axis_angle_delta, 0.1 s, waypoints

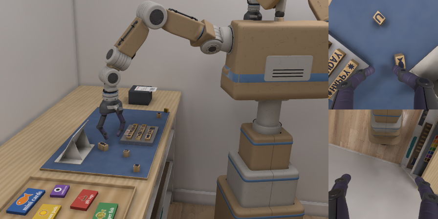R 346 -11 351, 0 0 -100, 0 100 0, 126, tips 0 -74 146, 0 74 147. L -121 690 61, 0 -1 -100, -48 88 -1, 34, tips 0 26 146, 0 -25 147. Base. Camera -1377 659 629, 93 -13 -35, -13 -99 2

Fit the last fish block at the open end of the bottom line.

right position: 0.0 0.0 0.0; rotation: 0.01 -1.00 0.09 0.1
left position: -2.0 3.6 -0.5; rotation: 0.08 0.05 1.00 9.8; gripper: 3.5; thumb: 0.0 0.2 0.0; index: 0.0 -0.1 0.0
base: 0.0 0.0 0.0
